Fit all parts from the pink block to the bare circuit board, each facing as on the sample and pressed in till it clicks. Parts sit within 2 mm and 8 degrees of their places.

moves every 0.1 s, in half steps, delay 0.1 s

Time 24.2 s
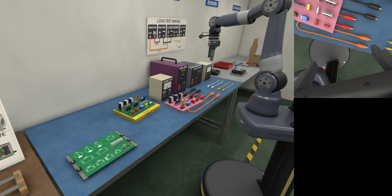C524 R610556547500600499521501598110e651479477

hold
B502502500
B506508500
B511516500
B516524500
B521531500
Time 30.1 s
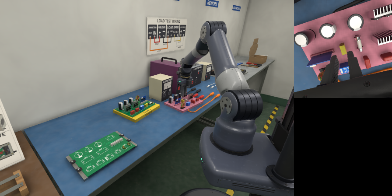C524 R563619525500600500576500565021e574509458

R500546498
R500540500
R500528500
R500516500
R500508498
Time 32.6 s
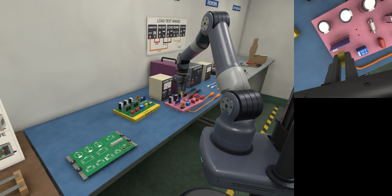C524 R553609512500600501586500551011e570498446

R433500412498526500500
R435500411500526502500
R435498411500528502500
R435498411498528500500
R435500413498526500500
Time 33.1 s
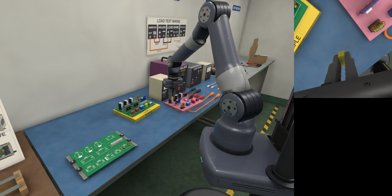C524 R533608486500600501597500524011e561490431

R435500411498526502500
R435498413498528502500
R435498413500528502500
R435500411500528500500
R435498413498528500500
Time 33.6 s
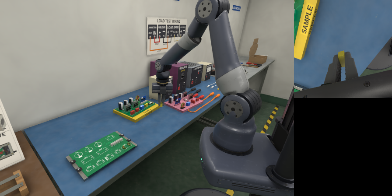C524 R517608464500600500600500501011e556488421

R435498413498526502500
R435500413498526502500
R435500413498528502500
R435498413498528500500
R435498413498528500500
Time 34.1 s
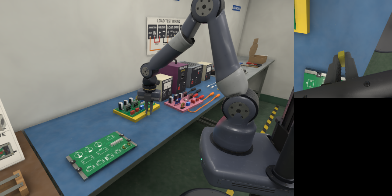C524 R499608440500600500597500475011e548487411

R435500411498528502500
R435500411498528502500
R435500413498528500500
R435500413498528500500
R437506413500526500500
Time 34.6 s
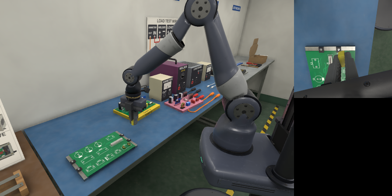C524 R481608416500600500587500451011e539490401

R440516417500526502500
R453540435498524502500
R467560457498522500500
R482562479
R497548494
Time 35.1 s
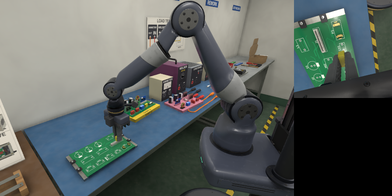C524 R466619396501600500572499431011e524500393

R502526502
hold
hold
hold
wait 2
R505498503
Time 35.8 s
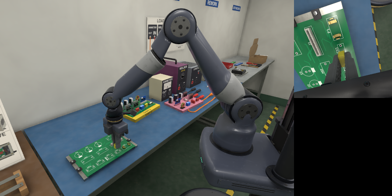C524 R466624396500600500572500431011e522502393

hold
hold
hold
R503512504500502500500
R503524506
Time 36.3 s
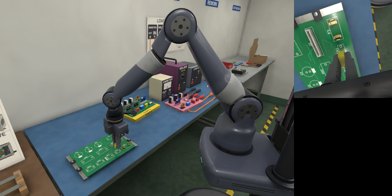C524 R466624396500600500572500431011e522502393

R503524504
R500518500500500502500
R500514498
R502510500
R507506505
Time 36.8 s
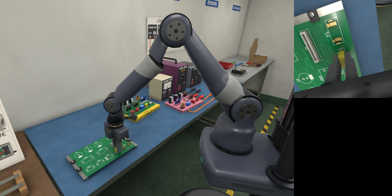C524 R466630396500600500572500430011e519505393

R510506511
R507512507
R502518502
R502526500
R502530500
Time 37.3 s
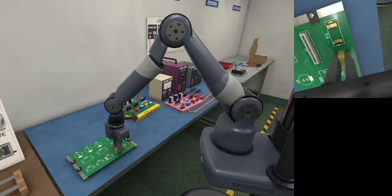C524 R466630397499600500572500430011e519505394

R502526500
hold
hold
R502512500
R502498500
R502496500
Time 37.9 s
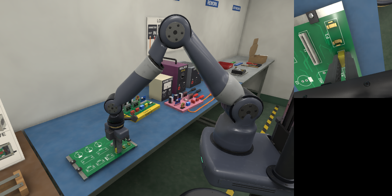C524 R466631397500600500572500430011e518506393

hold
R502494500
hold
R502494500500500500513
hold
hold
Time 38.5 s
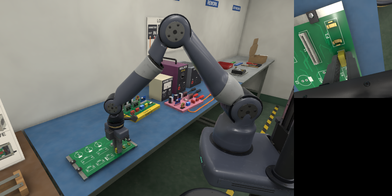C524 R466630397500600500572500430020e519505393

hold
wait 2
R502470502
R503438506
R515422520500492500500
R530428538500484500500
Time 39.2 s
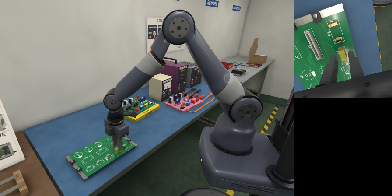C524 R466624397500600500572500430024e523502393

R548450561500478500500
R561476577500474500500
R565490585500474500500
R565496585500476500500
R567500584502474500500
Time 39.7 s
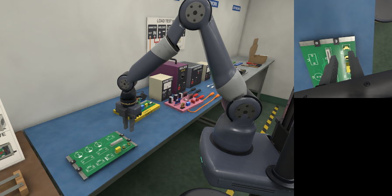C524 R480612414500600500584500447024e536492401

R567500584502474498500
R565500585502474498500
R565500585500474500500
R568500584500474500500
R567498584502474500500
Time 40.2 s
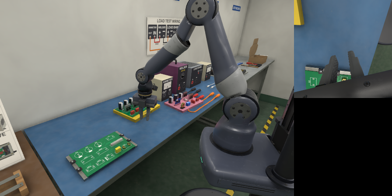C524 R497613437500600499595500469024e545489411

R565498585502474500500
R565500585502474498500
R567500584502474498500
R567500584502474500500
R567500584502474500500
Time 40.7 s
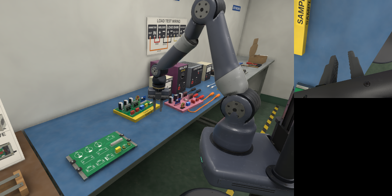C524 R515613460500600499600500493024e553489421

R567498584502474498500
R567498584502474498500
R565500585502474500500
R564500583500474500500
R565500585500474498500
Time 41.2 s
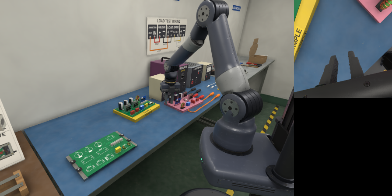C524 R534612483500600500598501517024e561491433

R567500584502474498500
R564500583502474500500
R566498582502474500500
R564498583502476498500
R564500583502476498500
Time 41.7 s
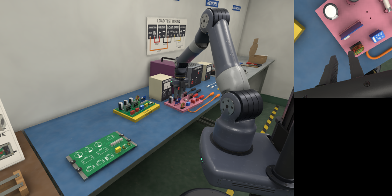C524 R552613506499600500591501541024e569498445

R564502581500474500500
R561504577500476500500
R554510570502478500500
R541518552502482500500
R526522532502488498500
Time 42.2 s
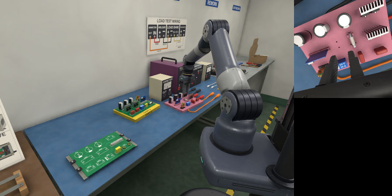C524 R568614528500600499579501561024e577508458

R510514513502494498500
R502504502
hold
hold
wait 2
R497498496
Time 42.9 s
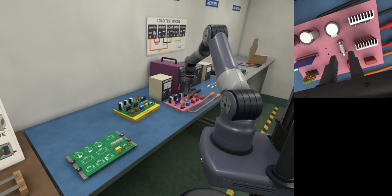C524 R572617532500600500576500565024e578513462

hold
hold
hold
R498526498
R498552498
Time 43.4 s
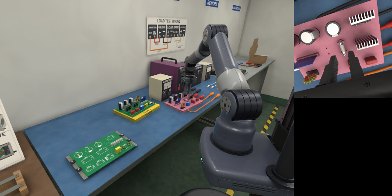C524 R572618532500600500576500565024e578512461

R498556498
R500544498
R500532498
R500520498
hold
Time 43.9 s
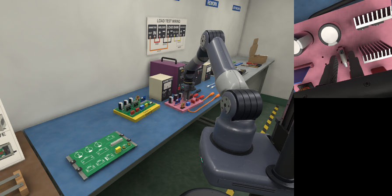C524 R571630532500600500576500565024e577519466

hold
hold
R502500498500500500476
hold
hold
hold
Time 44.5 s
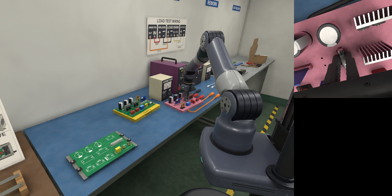C524 R571631532500600500576500565010e577519466

hold
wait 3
R500474498
R498446498
R495422495500504500500
R490410486500510500500
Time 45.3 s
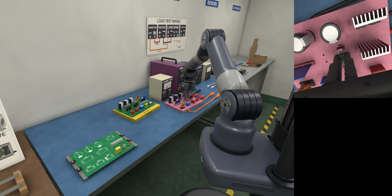C524 R571626532500600500576500565009e577516464

R471424458500518502500
R450452431500524502500
R438476417500528500500
R435490411498528500500
R435496411498526500500
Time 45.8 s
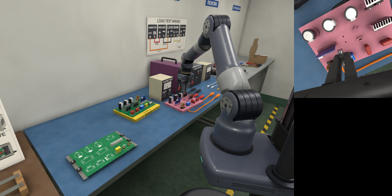C524 R561609519500600501586499550009e573502451

R433498412498528500500
R433500414500528502500
R435500413500526502500
R435498411498528502500
R435498411498528500500
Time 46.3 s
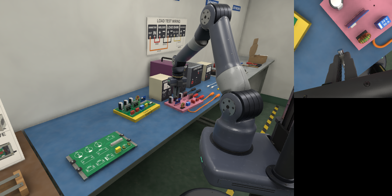C524 R543609495500600501596500527009e566493437

R435500411498528500500
R435500413498528502500
R435498415500528502500
R433498414500528500500
R433500414498528500500
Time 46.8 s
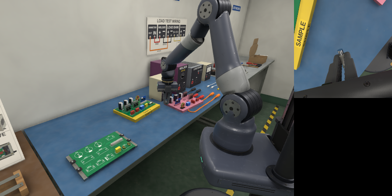C524 R525609471500600500600500500009e559488425

R435500413498528502500
R435498413498528502500
R435498411498528502500
R435500413498528502500
R435500415498528500500
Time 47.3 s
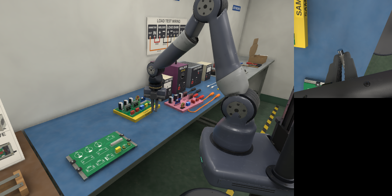C524 R507609447500600500596500473009e552487414

R435500413498528500500
R435500413498526500500
R433500414500528502500
R435502413500528502500
R437510415498528500500
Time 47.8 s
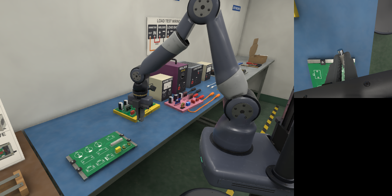C524 R489609424500600501586500449009e543489404

R440522421498528500500
R456548442498524502500
R474568466498516502500
R490568486498508500500
R498550498
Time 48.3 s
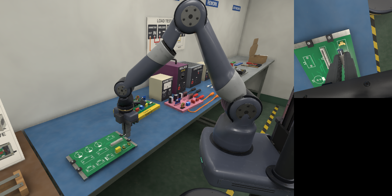C524 R475619406500600500573500431009e529496398

R500526502500502502500
R502508502
hold
hold
hold
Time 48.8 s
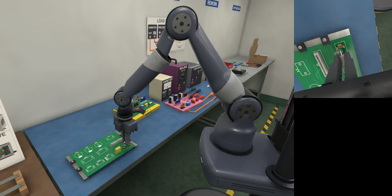C524 R475626405500600500571500430009e525500398

hold
R502498502
R505498503
hold
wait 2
R500508498495500505500
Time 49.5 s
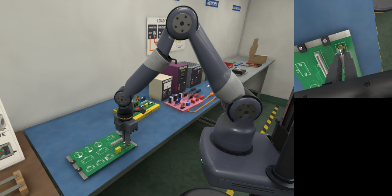C524 R475626406500600500571500430009e525500398

R497516496489500510500
R500518498488500512500
R500514502489500510500
R503508506
R507504505502500500500
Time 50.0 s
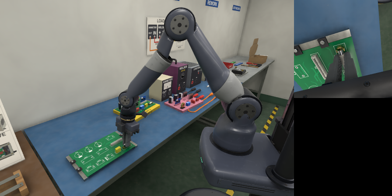C524 R475630405492599491571500430009e524501401

R507510505511500490500
R505514503515498483500
R502518500512500488500
R502522500
R500518500
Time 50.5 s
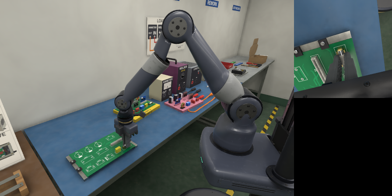C524 R475631406500600500571500430009e522503399

hold
R502516500
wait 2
R502506500
R502498500
R502496500
hold
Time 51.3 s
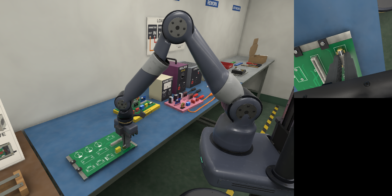C524 R475631406500600500571500430009e522503399

hold
R502494500500500500515
hold
R502496500
hold
hold
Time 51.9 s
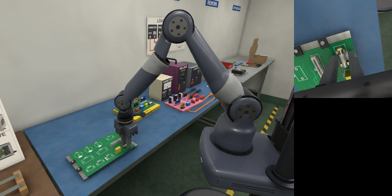C524 R475631405500600500571500430024e522502399

hold
R502468502
R503436504
R517422517
R534426535
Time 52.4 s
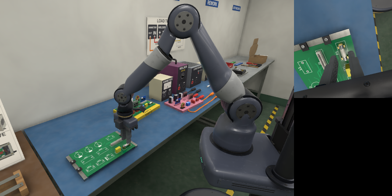C524 R475622406500600500572500430024e526499398

R551448554
R566474570500502500500
R572492579
R574498581
R574500581500502498500
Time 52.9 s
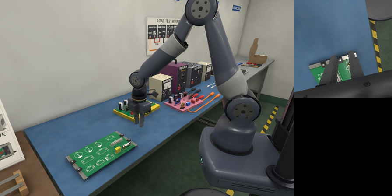C524 R491613423500600500571500429024e541489404

R574498579
R574500579502502500500
R574500579
R574500581
R574500581
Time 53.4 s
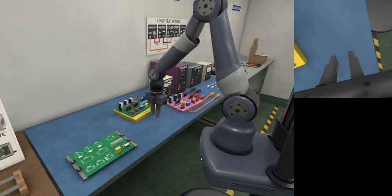C524 R511613445500600499570500428024e552487413

R574500579502502498500
R574500579
R572500579502502500500
R574500581
R574498581
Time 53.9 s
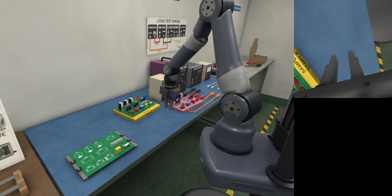C524 R531613466499600500569500427024e560487423

R574500581502502498500
R574500581
R572500579
R571498577500502500500
R574500579
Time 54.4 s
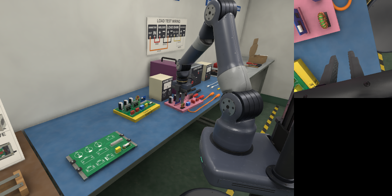C524 R552612488500600500568500427024e569490434

R572500579502502498500
R571500577
R574500579
R573500577500502500500
R571500577
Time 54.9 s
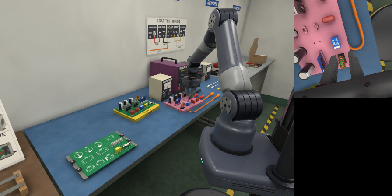C524 R572613510500600500567500426024e578497446

R569500576
R569504572502502498500
R561510565
R545518549
R529522530
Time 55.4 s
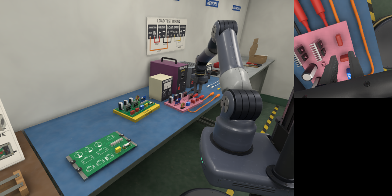C524 R590614529500600500566500425024e586508458

R512514512
R503504504
hold
hold
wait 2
R499498496
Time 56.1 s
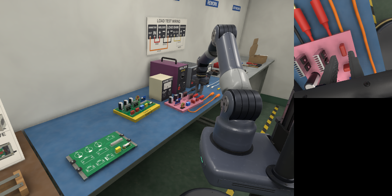C524 R593617532500600500566500425024e588512462

R497498494
hold
hold
hold
R500524498500502500500
R498548500
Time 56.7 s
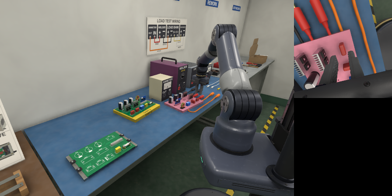C524 R592617532500600500566500425024e588512461

R498552498
R500542498
R500530498
R500518498
R500508500
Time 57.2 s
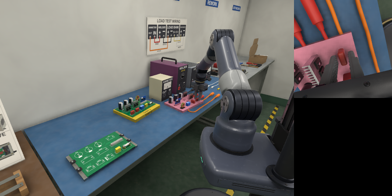C524 R592630532500600500565500424024e588518466

hold
hold
hold
R500498498500500500476
hold
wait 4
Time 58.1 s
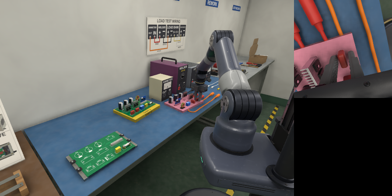C524 R592630532500600500565500424024e588519466

hold
hold
hold
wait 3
R500474498
R498446498
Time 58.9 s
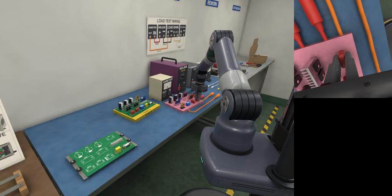C524 R592630532500600500565500424012e588519466

R495420495
R488412486
R465424461
R443452436500498500500
R431476424
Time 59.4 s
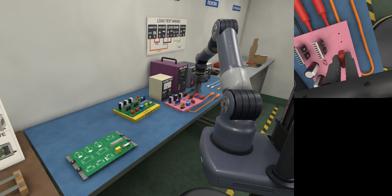C524 R587610526500600500565500424012e586507457

R426490421
R426496419498498502500
R426498419
R426500419
R426500419
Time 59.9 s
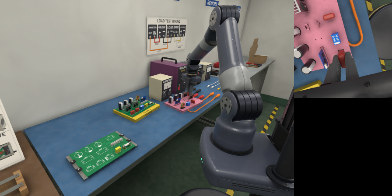C524 R566608505500600500566500425012e577495443

R426498421500498500500
R426498419
R426500419
R426500419498498502500
R426500421
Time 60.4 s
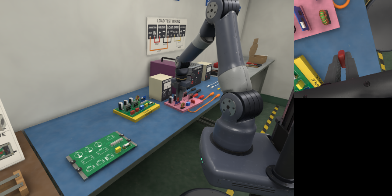C524 R546608483501600500567500426012e569488430

R426498421
R426498421
R426500419500498500500
R426500419
R426500421498498502500
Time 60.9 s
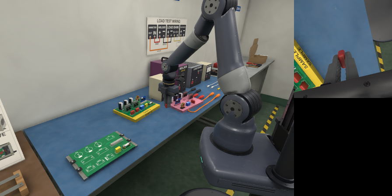C524 R526608460501600501568500427012e561485419

R426498421
R426498421
R424498421498498500500
R424500421
R426500421
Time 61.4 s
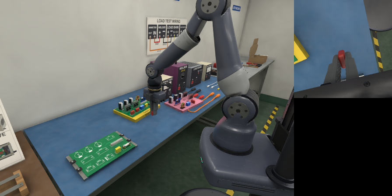C524 R505608439501600500569500428012e553485410

R426500421
R426498421498498502500
R426498421
R424500421
R424500421500498500500
